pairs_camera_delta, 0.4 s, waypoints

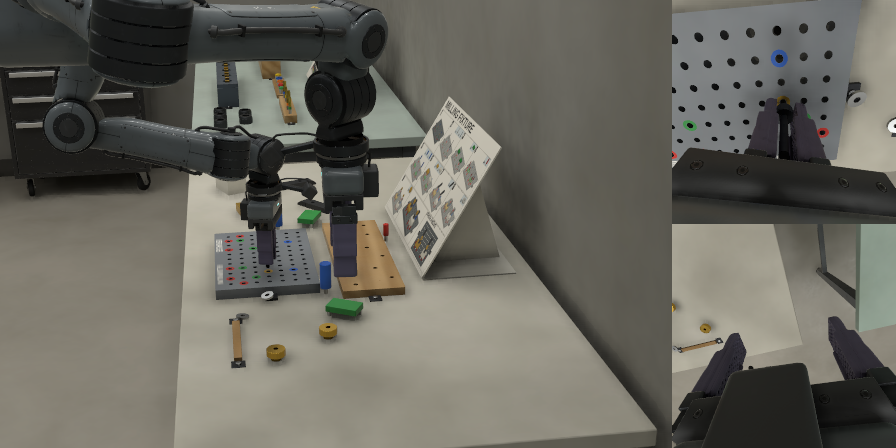R 9 36 1275, 2 93 35, 4 35 -93, 94. L -135 62 1926, 2 94 35, -14 35 -93, 18. Base. Camera 793, -2 -93 -35

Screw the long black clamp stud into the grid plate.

R: position x=+0 y=+0 z=+0 | L: position x=+1 y=+3 z=+2 rotation rx=+0.2 ry=+0.3 rz=+0.1 grip=-17 | base forward=+0 left=+0 turn_left=+0.0
